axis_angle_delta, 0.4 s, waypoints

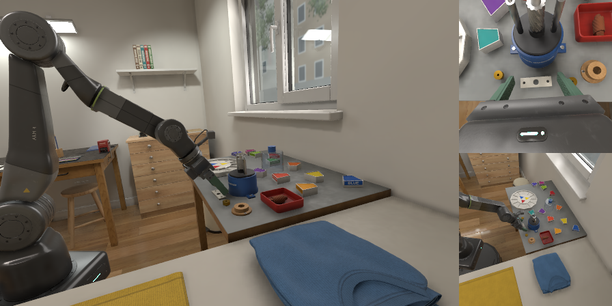R 531 206 34, 49 28 -83, 49 -87 0, 90. Camera 652 -452 280, -11 97 -21, 99 10 -8

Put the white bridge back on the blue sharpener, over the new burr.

position: -0.1 0.0 -1.7
